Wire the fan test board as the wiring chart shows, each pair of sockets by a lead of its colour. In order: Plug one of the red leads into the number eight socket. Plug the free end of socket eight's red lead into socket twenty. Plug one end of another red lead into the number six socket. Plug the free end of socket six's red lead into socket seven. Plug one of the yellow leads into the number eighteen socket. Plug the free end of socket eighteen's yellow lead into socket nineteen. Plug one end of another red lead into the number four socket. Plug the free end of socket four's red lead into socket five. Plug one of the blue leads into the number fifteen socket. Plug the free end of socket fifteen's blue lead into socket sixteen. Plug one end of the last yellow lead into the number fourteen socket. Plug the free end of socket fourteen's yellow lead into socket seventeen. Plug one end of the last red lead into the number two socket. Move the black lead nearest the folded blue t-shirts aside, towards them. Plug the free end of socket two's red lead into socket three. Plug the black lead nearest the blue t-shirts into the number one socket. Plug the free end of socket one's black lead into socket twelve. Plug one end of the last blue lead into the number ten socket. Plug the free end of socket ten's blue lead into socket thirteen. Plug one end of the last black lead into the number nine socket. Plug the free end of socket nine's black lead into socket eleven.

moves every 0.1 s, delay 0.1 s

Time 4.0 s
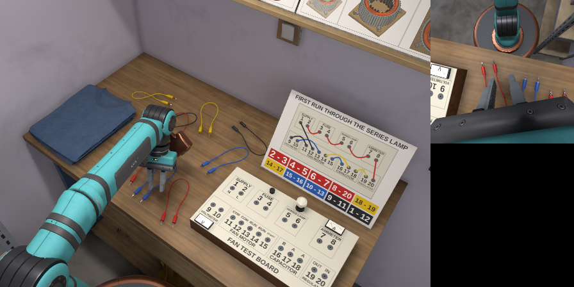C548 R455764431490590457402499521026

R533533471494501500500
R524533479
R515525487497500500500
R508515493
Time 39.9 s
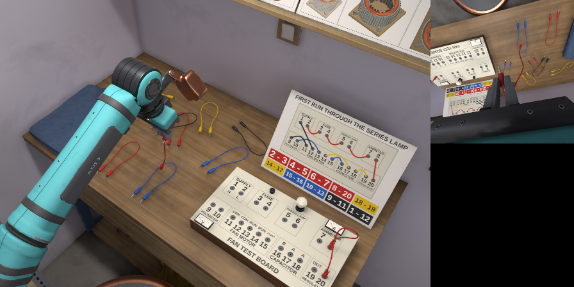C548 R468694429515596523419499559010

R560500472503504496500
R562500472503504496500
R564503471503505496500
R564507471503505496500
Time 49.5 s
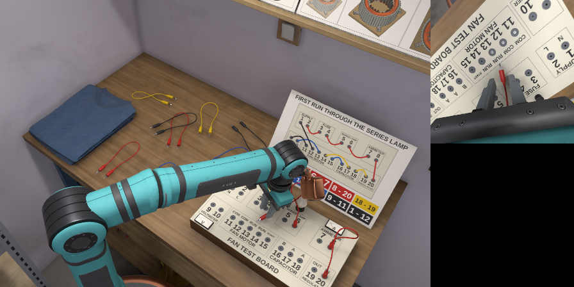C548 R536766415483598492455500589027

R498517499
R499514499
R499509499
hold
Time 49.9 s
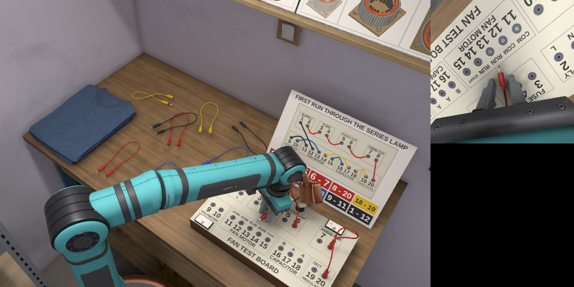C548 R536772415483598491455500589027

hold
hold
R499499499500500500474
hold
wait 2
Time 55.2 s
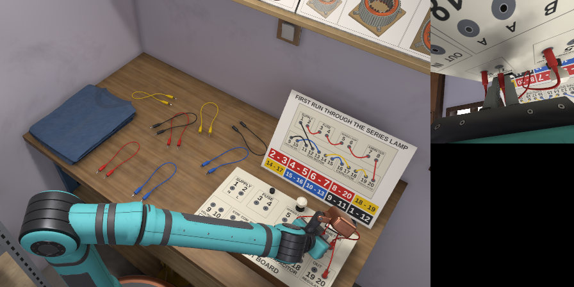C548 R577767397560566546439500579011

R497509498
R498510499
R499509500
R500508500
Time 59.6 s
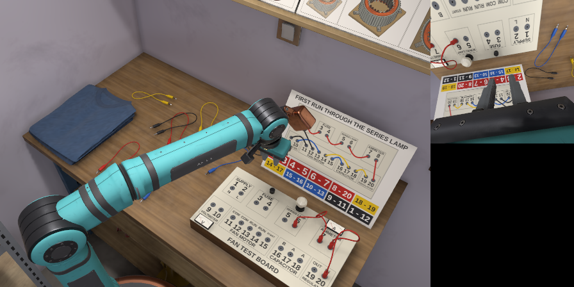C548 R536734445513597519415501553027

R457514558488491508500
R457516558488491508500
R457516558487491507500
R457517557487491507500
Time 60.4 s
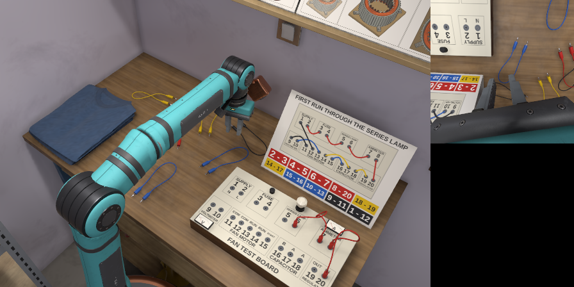C548 R510745483497599489407501536027

R458521555487491506500
R459522555486491505500
R459524554486492504500
R460528553486492504500
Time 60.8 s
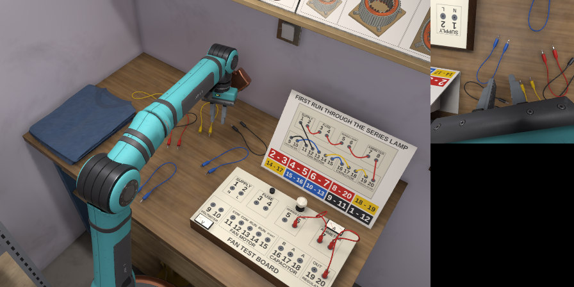C548 R497752502493596473403501526027

R462532550486492504500
R467538543486492503500
R473544534487492503500
R480544524489494502500
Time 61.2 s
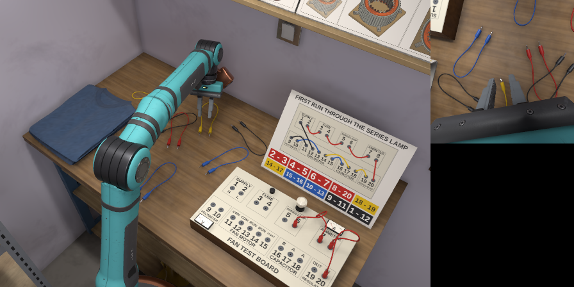C548 R486764517493590457401501517027

R486540516492495502500
R492528509
R496515504
R498505501
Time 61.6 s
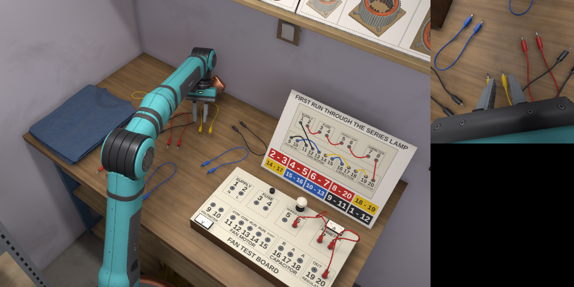C548 R483775522494587451401500513027

hold
hold
hold
R499508500
R500516500
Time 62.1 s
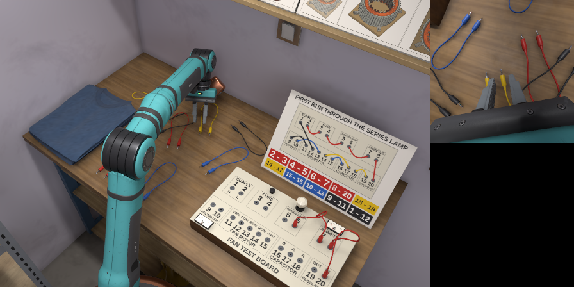C548 R482777522494587451401500513027

R500521500
R500520499
R500517499
R499513499
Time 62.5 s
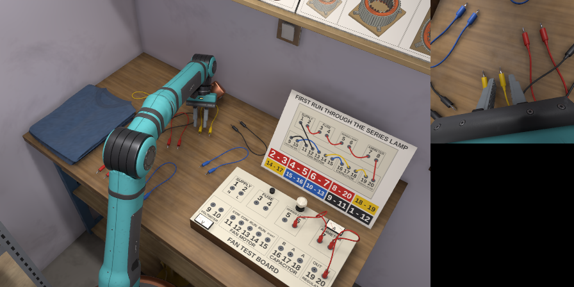C548 R483784522493587451401500513027

R499508499
hold
hold
hold
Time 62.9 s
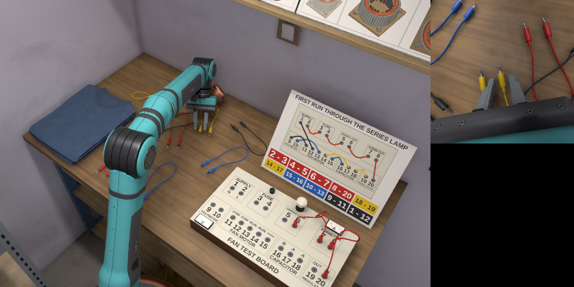C548 R483786522493587451401500513027

R499499500500500500473
hold
hold
hold
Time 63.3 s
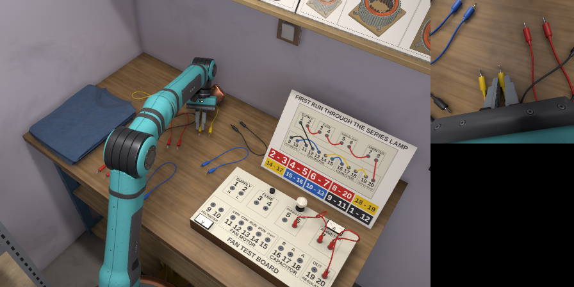C548 R483786522493587451401500513010

R499493499
R499482499502500499500
R500468499505500499500
R501456498509500499500
R503446495513500499500
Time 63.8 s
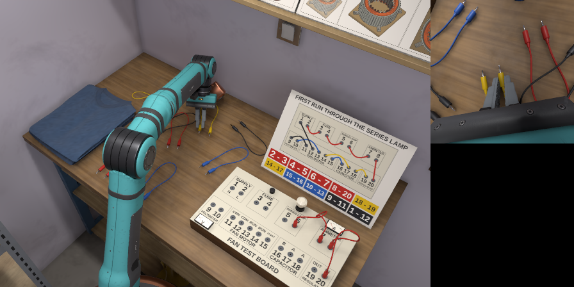C548 R483780522494588453401500513010

R505439491516500498500
R508433487518500498500
R510432483519500498500
R511431481519500498500
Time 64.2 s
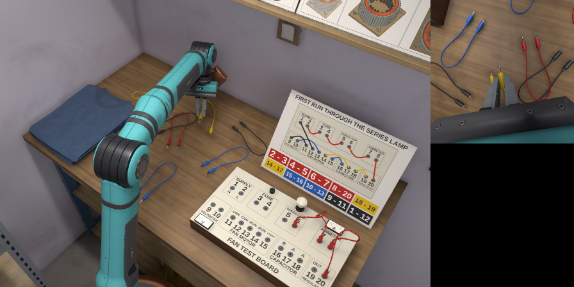C548 R485760520496595470401500512010

R512432479519500497500
R512434479518500497500
R511439480517500498500
R508452484513500498500
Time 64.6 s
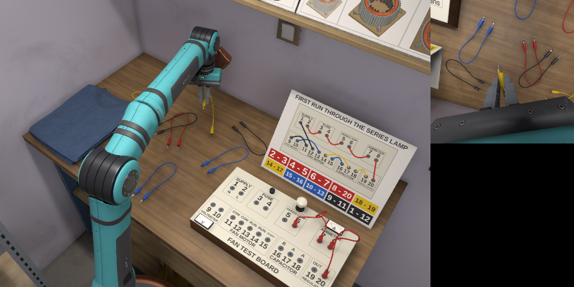C548 R489738513499600491401500512010

R505471490508500499500
hold
hold
R499498499
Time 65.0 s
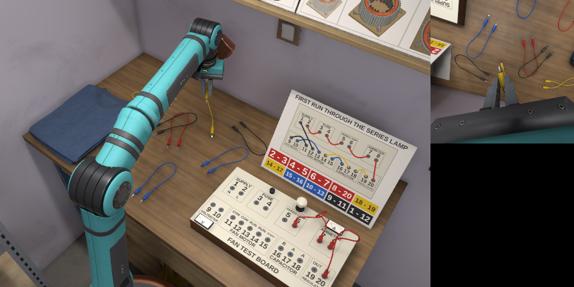C548 R491729510500600500401500512010

hold
hold
hold
hold
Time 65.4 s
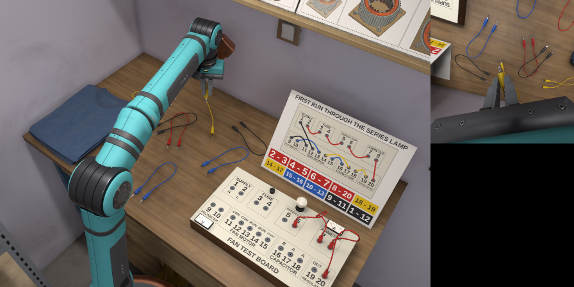C548 R491729510500600500401500512010

R504497480502502500500
R510496461504505499500
R515494442506507499500
R516493434506507499500
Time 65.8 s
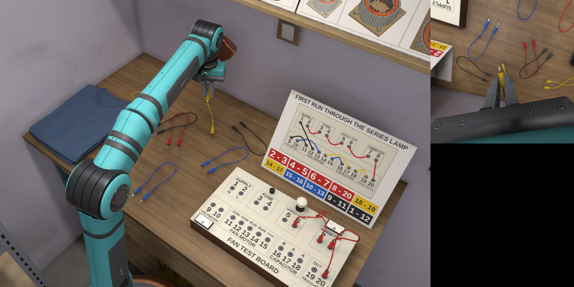C548 R493728503500600502401500516010

R517492433506507499500
R517490433505508498500
R517484433505508498500
R517478435505508498500
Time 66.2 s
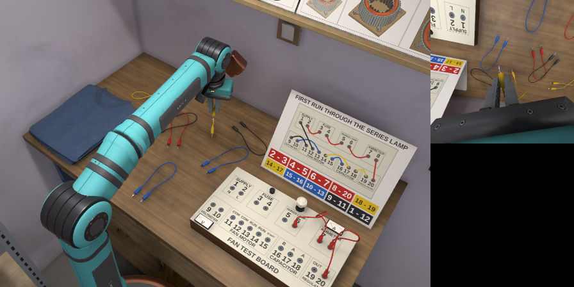C548 R499726481502600509403499524010

R516469439506508498500
R515460444506508497500
R513451450506508497500
R512446454505508497500
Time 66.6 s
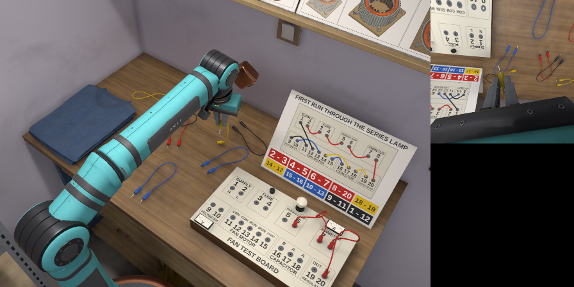C548 R503718463504599515405499532010

R512448453505508498500
R514454449505508497500
R515464442505508497500
R517473437505508497500
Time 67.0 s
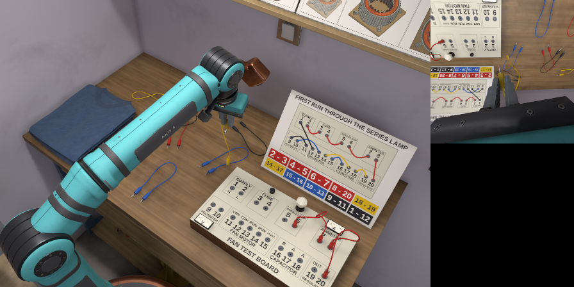C548 R508700445509597522409500541010

R518483433505508497500
R518490432505508497500
R519497431505508497500
R520503432505508496500
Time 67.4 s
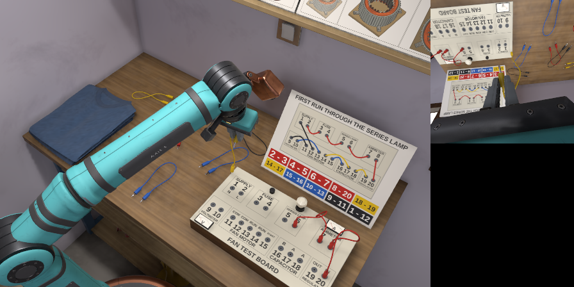C548 R514694424515595527413499550010

R521511433504508496500
R522520437505508496500
R522534447506508495500
R522547459508508493500
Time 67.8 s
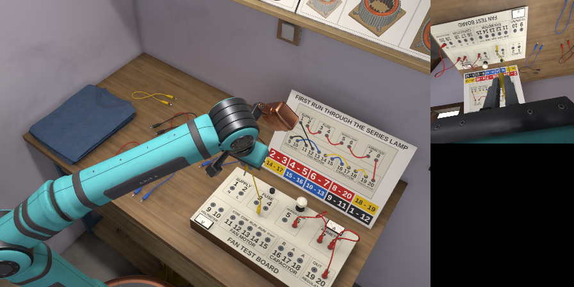C548 R521698402521592532418499557010

R523557471508508492500
R525562478509509492500
R528562481509509492500
R532561480509508492500
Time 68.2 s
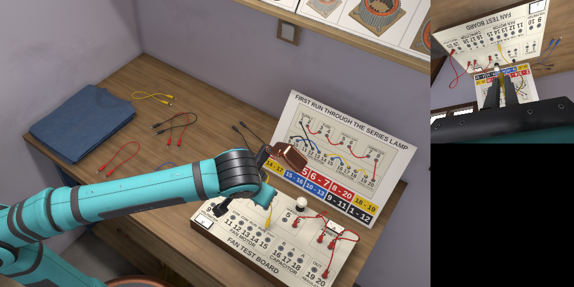C548 R527714393530588538423499563010

R535559479508508491500
R537558477508508491500
R539557476508509491500
R540556477508509491500
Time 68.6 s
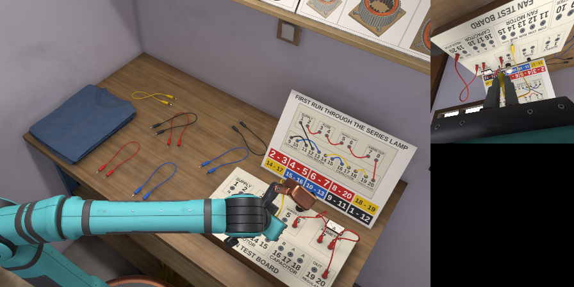C548 R540736386543579543429500571010

R540554480508508491500
R537551484507507491500
R532545492506506493500
R526539499504505495500
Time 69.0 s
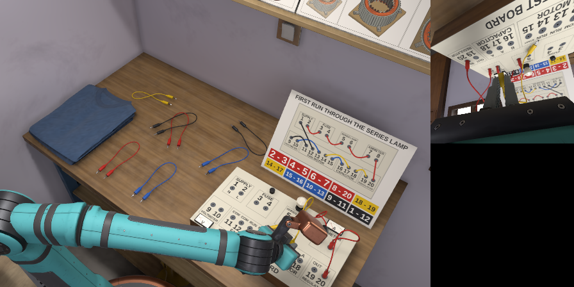C548 R552753379554570546436500577010

R520531505
R515523507
R508514505
hold
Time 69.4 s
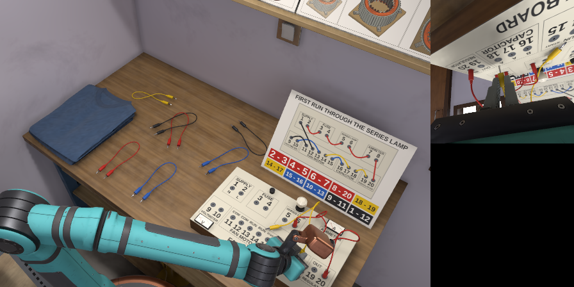C548 R559763381558567546438500579010

hold
hold
R500499500
hold
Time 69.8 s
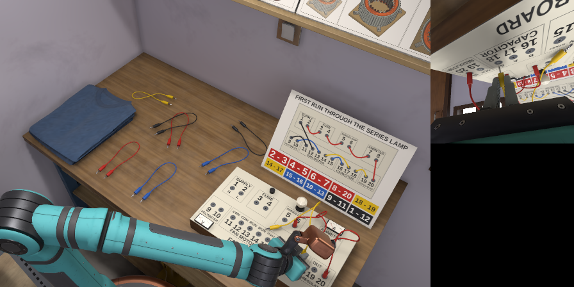C548 R560764381558567546438500579010

hold
R499499499
hold
R499499499501500499505
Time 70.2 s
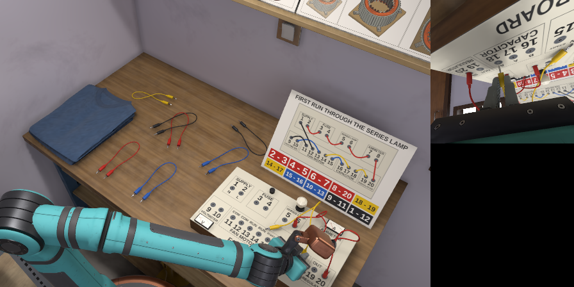C548 R560765381558567546438500579010

R500501499
R501503500
R501505500500500500500
R500506500
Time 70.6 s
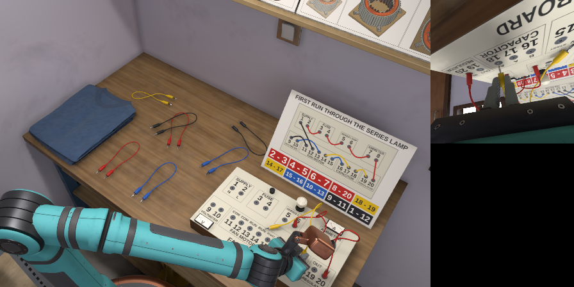C548 R560765381559566546438500579011

R498505499
R496503497
R494503496
R494502495
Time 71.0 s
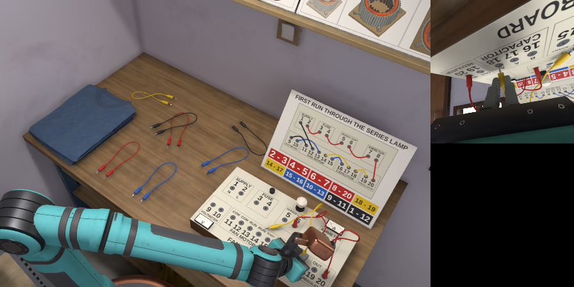C548 R560767381559567546438500579011

R494502495
R495505496
R498506498
R499508499
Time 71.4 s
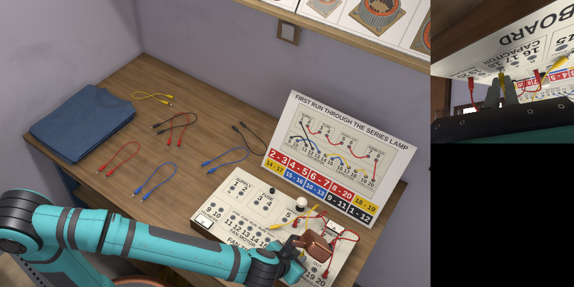C548 R559768380559566546438500579011

R500507500
R500508500
R500509500
R500509500
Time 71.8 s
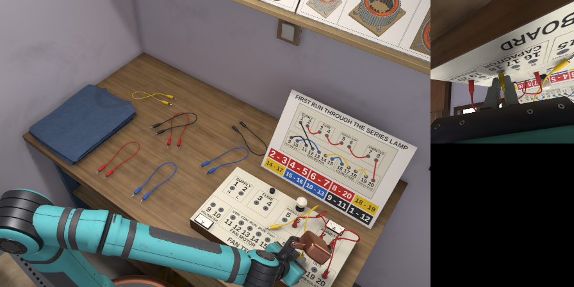C548 R559769380559566546438500579011

hold
hold
R500499499500500500500
hold
hold
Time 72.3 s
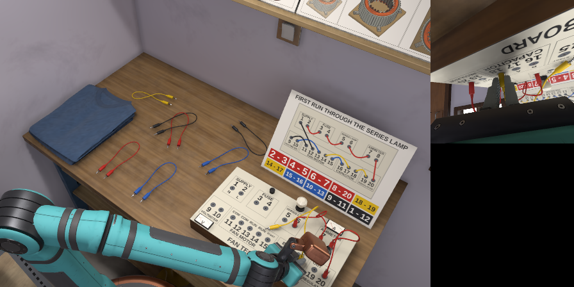C548 R559770380559566546438500579011

hold
R499499499
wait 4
R499499499500500500510
hold
hold
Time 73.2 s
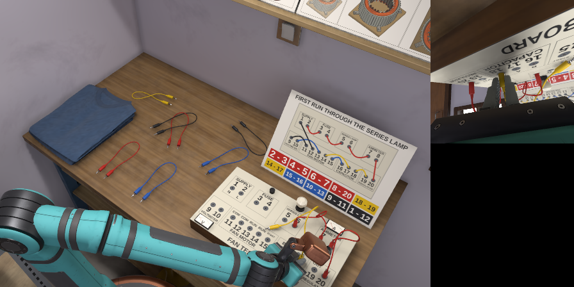C548 R559770380559566546438500579020

hold
R498495498500500501500
R494487496499500501500
R491476494498501503500
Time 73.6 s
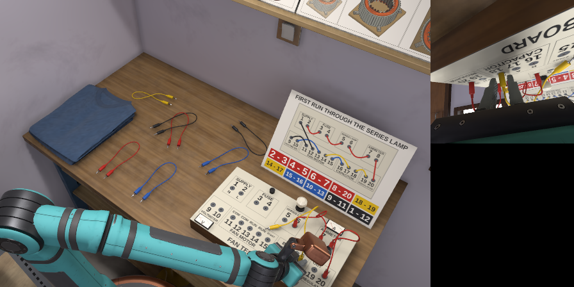C548 R558769380559566546438500579021

R490467494494504507500
R491461496491507512500
R493460498489509515500
R494460499488510517503
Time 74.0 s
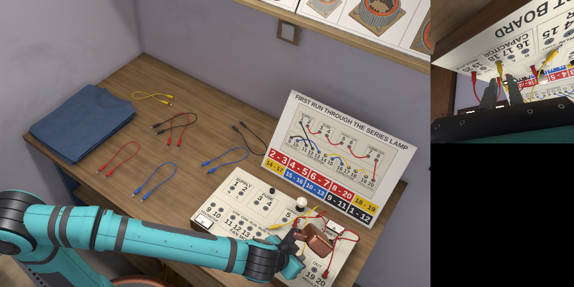C548 R556759379554574539442500581021

R495460500488511518500
R494461504488511518500
R493463510489511519500
R491469517490511519500
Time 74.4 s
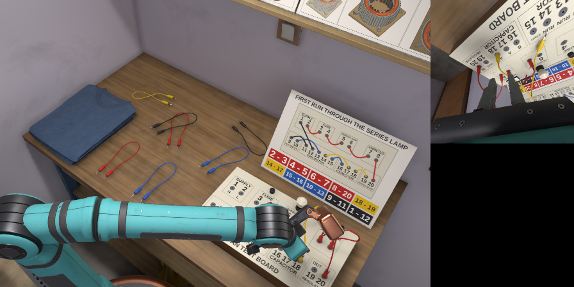C548 R554745380539590521454500589024

R490477525491511520500
R488487532491511520503
R487496536492510520500
R486505537492510520500
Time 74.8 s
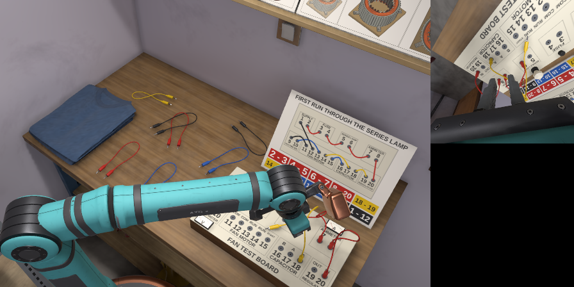C548 R551740388522597509464500593027

R486512536493510521500
R487520533494510522500
R488527528495510522500
R489533521496510522500
